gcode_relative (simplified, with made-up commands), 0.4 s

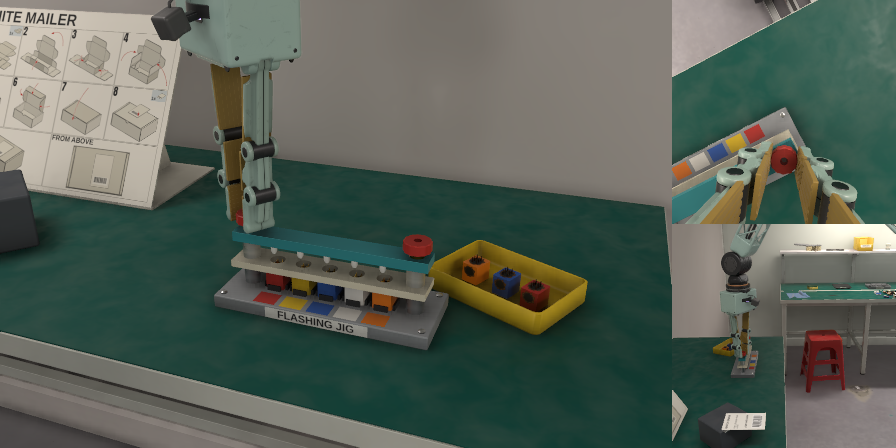R 737 -303 112, 0 0 -100, 58 82 0, 28. Camera 109 -652 416, 84 33 -42, 36 -93 -1

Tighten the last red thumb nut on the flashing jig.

G91 G1 X-0.5 Y0.4 Z-0.2 A0.0 B0.0 C-35.0 S25.0
